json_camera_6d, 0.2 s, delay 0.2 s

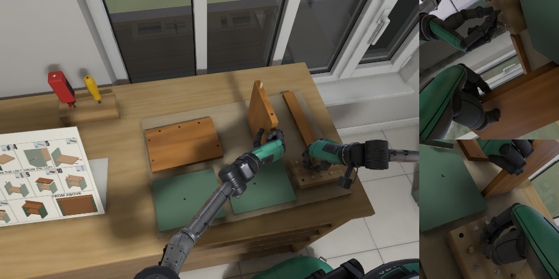R 315 85 891, 0 51 86, -74 -58 34, 1, tips 15 37 124, 24 53 125, 6 53 125, -10 40 65, -21 40 59. L 178 -21 863, 8 -74 67, -100 -8 4, 14, tips 15 -27 124, 16 -67 126, 6 -43 75, -10 -40 66, -22 -39 60. Base. Camera 880, 1 -50 -87
{"right": {"position": [0.315, 0.085, 0.891], "rotation": [-0.672, 0.637, -0.377, -0.740, -0.582, 0.338], "gripper": 0.001, "thumb": [0.015, 0.037, 0.124], "index": [0.024, 0.053, 0.125], "middle": [0.006, 0.053, 0.125], "ring": [-0.010, 0.040, 0.065], "little": [-0.021, 0.040, 0.059]}, "left": {"position": [0.178, -0.021, 0.863], "rotation": [-0.020, 0.673, 0.739, -0.996, -0.076, 0.042], "gripper": 0.014, "thumb": [0.015, -0.027, 0.124], "index": [0.016, -0.067, 0.126], "middle": [0.006, -0.043, 0.075], "ring": [-0.010, -0.040, 0.066], "little": [-0.022, -0.039, 0.060]}, "base": [0.000, 0.000, 0.000]}

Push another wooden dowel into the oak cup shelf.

{"right": {"position": [0.311, 0.062, 0.858], "rotation": [-0.672, 0.637, -0.378, -0.741, -0.580, 0.338], "gripper": 0.000, "thumb": [0.015, 0.038, 0.124], "index": [0.024, 0.051, 0.125], "middle": [0.006, 0.052, 0.125], "ring": [-0.010, 0.040, 0.065], "little": [-0.021, 0.040, 0.059]}, "left": {"position": [0.178, -0.021, 0.863], "rotation": [-0.019, 0.672, 0.740, -0.996, -0.076, 0.043], "gripper": 0.013, "thumb": [0.015, -0.027, 0.124], "index": [0.015, -0.067, 0.126], "middle": [0.006, -0.044, 0.074], "ring": [-0.010, -0.040, 0.067], "little": [-0.021, -0.039, 0.060]}, "base": [0.000, 0.000, 0.000]}
